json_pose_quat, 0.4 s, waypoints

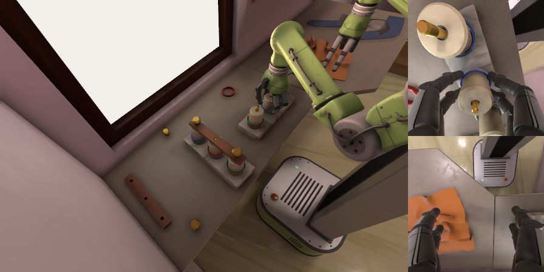R 232 -202 138, 0 0 -100, 0 100 0, 126, tips 18 -74 147, 18 74 147, -18 74 147, -18 -74 147. L 326 91 57, 0 1 -100, -93 37 0, 42, tips 18 28 146, 18 -30 146, -18 -29 146, -18 28 146. Base. Camera 111 602 603, 45 -37 -81, -72 -69 -9
{"right": {"position": [0.232, -0.202, 0.138], "rotation": [0.000, 0.000, -1.000, 0.000], "gripper": 0.126, "thumb": [0.018, -0.074, 0.147], "index": [0.018, 0.074, 0.147], "middle": [-0.018, 0.074, 0.147], "ring": [-0.018, -0.074, 0.147]}, "left": {"position": [0.326, 0.091, 0.057], "rotation": [0.002, -0.559, 0.829, 0.002], "gripper": 0.042, "thumb": [0.018, 0.028, 0.146], "index": [0.018, -0.030, 0.146], "middle": [-0.018, -0.029, 0.146], "ring": [-0.018, 0.028, 0.146]}, "base": [0.000, 0.000, 0.000]}

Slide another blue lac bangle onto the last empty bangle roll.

{"left": {"position": [0.326, 0.091, 0.043], "rotation": [0.004, -0.559, 0.829, -0.002], "gripper": 0.028, "thumb": [0.018, 0.023, 0.145], "index": [0.019, -0.022, 0.144], "middle": [-0.018, -0.022, 0.144], "ring": [-0.018, 0.022, 0.145]}}
